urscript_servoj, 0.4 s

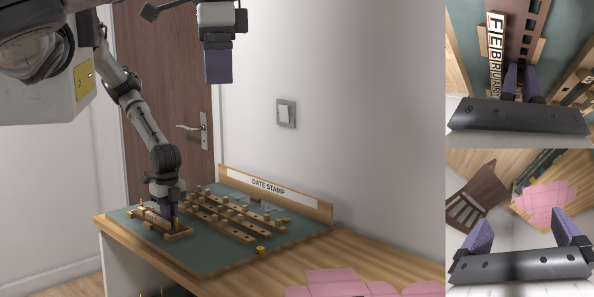R joints 139 75 -120 126 -70 98 -131, 365 -367 1400, 0 0 -100, 0 100 0, 94. L joints 13 63 -72 116 34 -60 6, 232 323 896, 0 0 -100, 83 55 0, 13. Torso joints 661. Base. Camera 332 -1241 1513, 4 96 -26, 100 -5 -4
servoj([2.4267, 1.3150, -2.0976, 2.2008, -1.2290, 1.7028, -2.2884]) # right
rq_move(0) # right
servoj([0.2287, 1.1076, -1.2620, 2.0223, 0.5869, -1.0507, 0.1124]) # left
rq_move(220) # left
set_torso([0.661])
set_base([0.000, 0.000, 0.0000])

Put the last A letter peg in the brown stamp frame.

rq_move(190) # left
set_base([0.000, 0.000, -0.0001])
